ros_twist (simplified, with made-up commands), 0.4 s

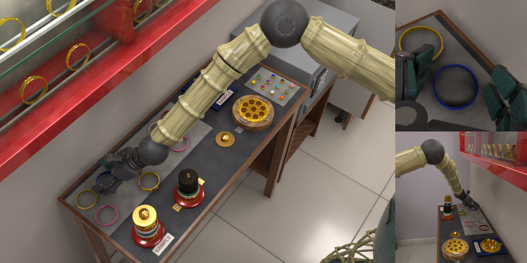R 982 54 30, 70 21 -69, 29 -96 1, 80. Base. Camera 479 608 1193, 20 -56 -80, -94 -34 0

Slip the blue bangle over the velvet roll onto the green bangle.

twist: {linear: {x: -0.001, y: 0.001, z: -0.001}, angular: {x: 0.00, y: 0.00, z: 0.00}}
gripper: {position: 0.063}
cmd_vel: {linear: {x: 0.000, y: 0.000}, angular: {z: 0.000}}
